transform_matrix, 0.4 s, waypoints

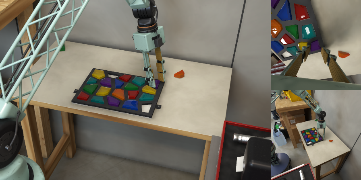R 844 -298 894, -13 -25 -96, 89 -46 0, 54. Camera -609 -572 1935, 77 20 -60, 27 -96 2
matrix: 0.442 0.888 -0.129 0.844 0.853 -0.461 -0.246 -0.298 -0.278 -0.001 -0.961 0.894; gripper: 0.054

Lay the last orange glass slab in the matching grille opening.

matrix: 0.437 0.894 -0.101 0.848 0.871 -0.449 -0.200 -0.303 -0.224 -0.001 -0.975 0.922
